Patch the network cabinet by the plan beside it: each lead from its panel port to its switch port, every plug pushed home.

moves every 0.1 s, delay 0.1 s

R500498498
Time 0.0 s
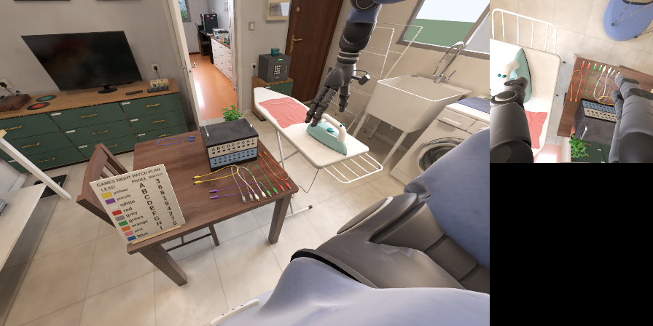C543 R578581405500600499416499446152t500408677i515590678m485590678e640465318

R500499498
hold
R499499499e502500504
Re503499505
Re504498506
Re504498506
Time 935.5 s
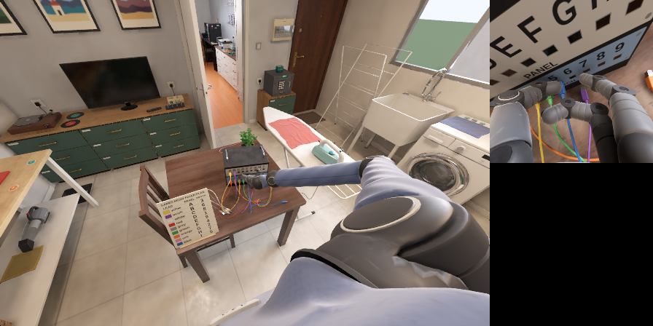C543 R507729448486572568591536481004t500472667i515523678m485475619e622617364

R501498499t500503500
R505495498t500505498
R510492496501501500500t500505496
R514494493502504497500t500501499
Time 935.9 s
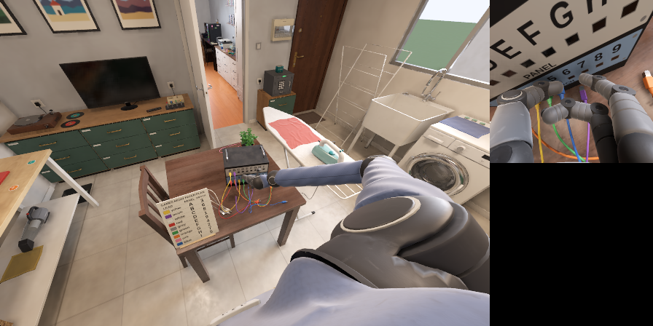C543 R509728448486571569591536481000t500476666i515522678m485475619e624615363

R517499490502508493500t500498502
R516501488503511491500t500496503
R517502489503511490500
R517502489503511490500t500498501
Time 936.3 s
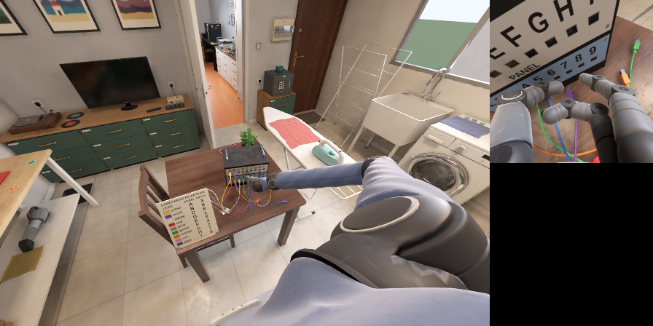C543 R517728444503570572592527470002t500474668i515522678m485475619e623618363

R518502489504511490500t500499501
R517502488504511490500t500499501
R515502490503511491500
R510501493502507494500
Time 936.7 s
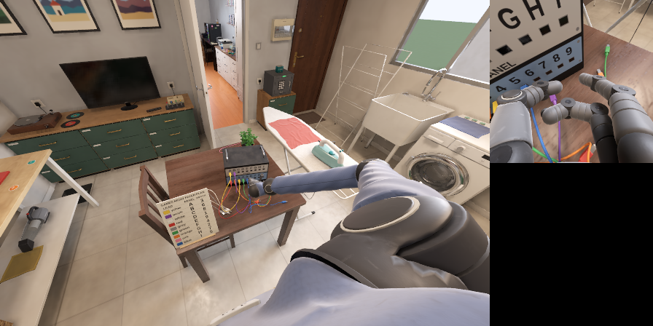C543 R525729440522565573589517458004t500472669i515522678m485475619e619622363

R504500496501504497500
hold
hold
hold
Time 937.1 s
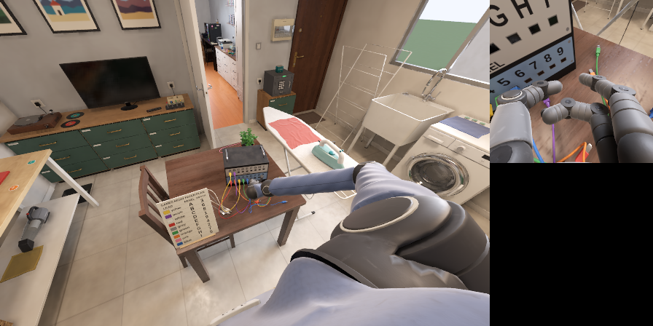C543 R526730440527563573588515455004t500472669i515522678m485475619e618624363

hold
Rt500489501
Rt500473505
Rt500473505
Rt500479503
Rt500490501
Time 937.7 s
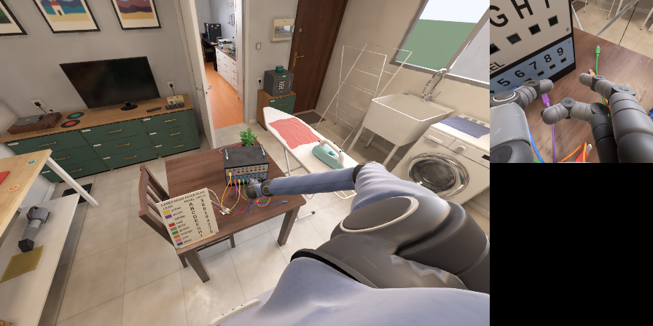C543 R526730440527563573588515455029t500447674i515522678m485475619e618624363

hold
Rt500499499
Rt500501499
hold
Rt500502499
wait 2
R499507499
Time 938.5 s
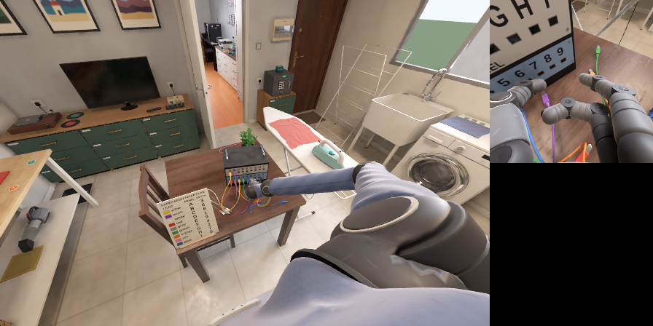C543 R526730440527563573588515455033t500443673i515522678m485475619e618624363

R498515500
R498519501
R497517501
R495512499
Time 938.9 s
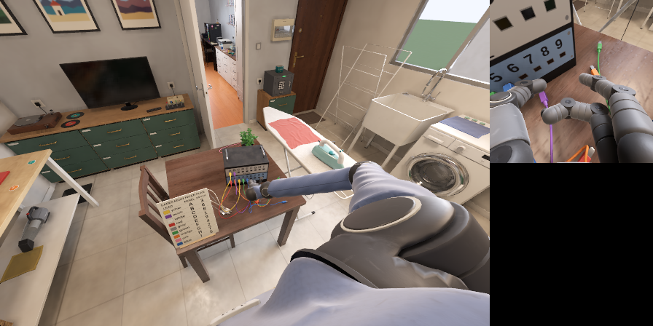C543 R526736440527563573588515455032t500444673i515522678m485475619e614625365

R494507497
R495503498
R495502498
R496501498
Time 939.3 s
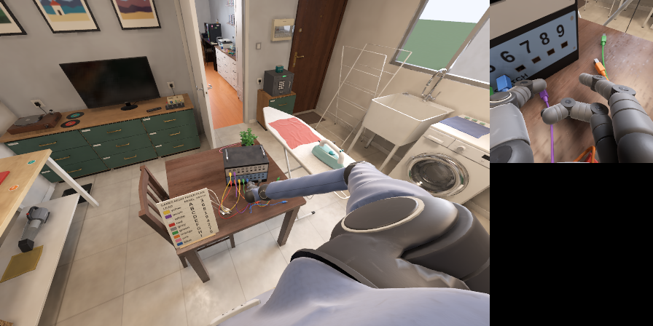C543 R524740440527563573588515455032t500444673i515522678m485475619e611626366

R497501498
hold
Rt500501499
Rt500499498
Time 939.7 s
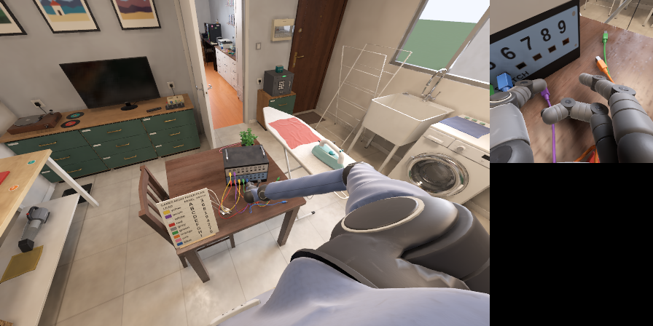C543 R523740440526564573588516454032t500444673i515522678m485475619e611627366

Rt500500498
Rt500500499
Rt500502499
Rt500501500
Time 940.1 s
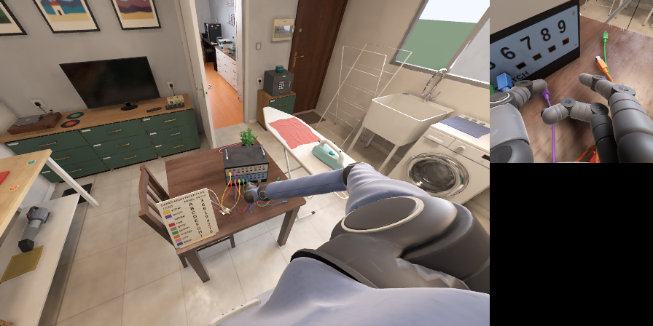C543 R523741440526564572588516454031t500445671i515522678m485475619e611627366

R497500499t500499501
R496501499t500497502
R497502499
R498503499
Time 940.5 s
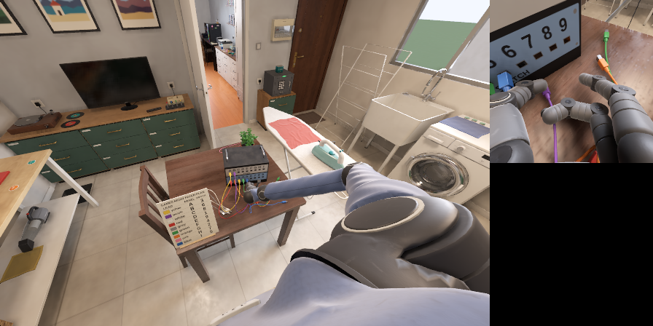C543 R522741440526564573588516454031t500445672i515522678m485475619e610628366

R499502499t500498499
R499500499500499498500t500498497
Rt500495497
Rt500495497
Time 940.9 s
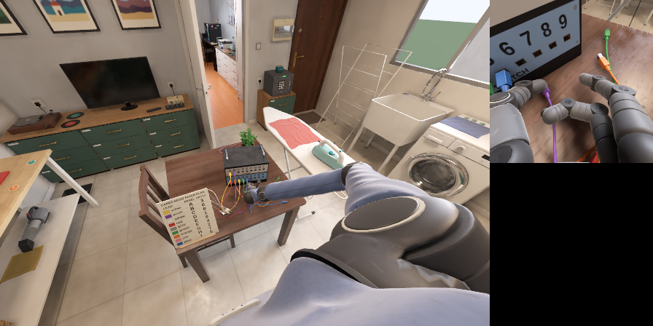C543 R522742440526564573588516455031t500445670i515522678m485475619e610627366

Rt500497497
R498499499t500500498
R498500499t500502499
Rt500503502
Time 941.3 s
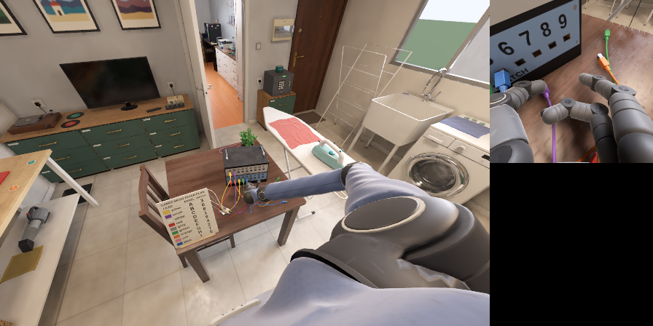C543 R522742440526564573588516455030t500446668i515522678m485475619e609627366

Rt500503504
Rt500502506
Rt500498504
Rt500494502
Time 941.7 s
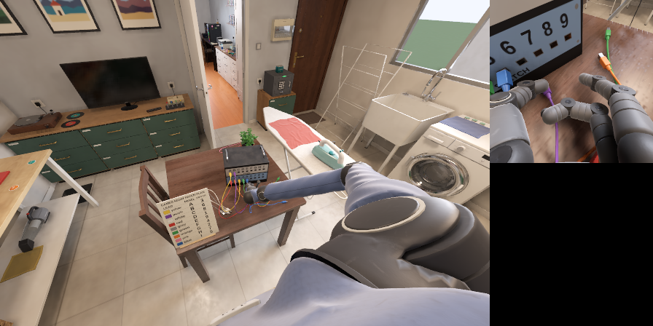C543 R522742440526564573588516455028t500448673i515522678m485475619e609627367

Rt500492500
R500502499t500492497
Rt500490496
Rt500490496
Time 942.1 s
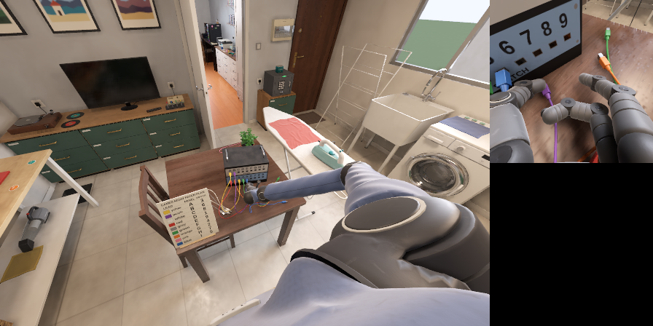C543 R522743440526563573588516455035t500441671i515522678m485475619e609627367

Rt500492496
Rt500498497
Rt500504499
R500498499t500511500
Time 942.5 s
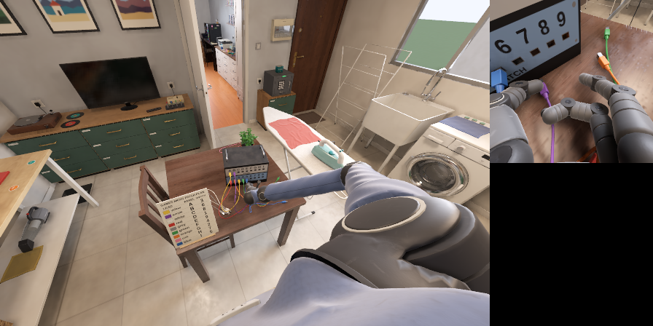C543 R522743440526564573588516455035t500441668i515522678m485475619e609627367

R503498498t500515501
R506499497t500511502
R508500497t500499503
R510499497t500492503
